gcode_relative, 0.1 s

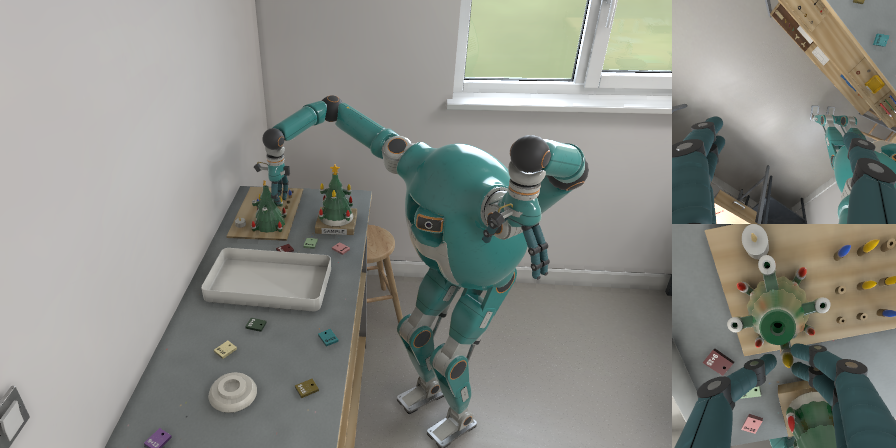R 419 -462 123, -3 -3 -100, -74 -68 4, 15, tips 0 -17 145, 12 16 146, -12 16 146. L 358 513 434, 0 0 -100, 0 -100 0, 126, tips 0 75 145, 12 -74 147, -12 -74 147. Base. Camera 1214 1164 1180, -45 -71 -55, -84 55 -3

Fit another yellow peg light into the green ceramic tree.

T1 G91 G1 X-0.1 Y0.0 Z5.4 A0.0 B0.0 C0.0 S15.7
